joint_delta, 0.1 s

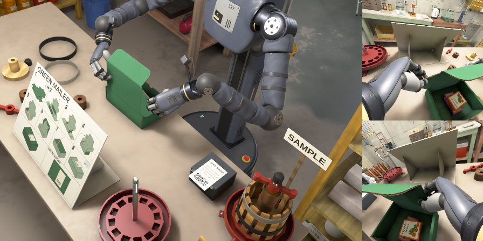R joints 36 39 -35 96 80 -48 35, 585 -100 150, -11 80 -58, 99 14 0, 1, tips 16 40 123, 21 56 124, 5 56 123, -12 57 121, -27 57 109. L joints 26 33 -17 116 49 -69 58, 556 132 188, 9 -71 -70, -99 -13 0, 0, tips 15 -39 124, 21 -52 125, 4 -54 125, -12 -49 122, -27 -51 109. Torso joints 687. Base. Camera 1146 917 1140, -47 -50 -73, -79 61 10

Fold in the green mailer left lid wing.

R499498496495497498498499t496520491i499489495m500489493r500496498l500500500 L502499499497500500499500t504472486i498516492m500507496r500500500l500500500
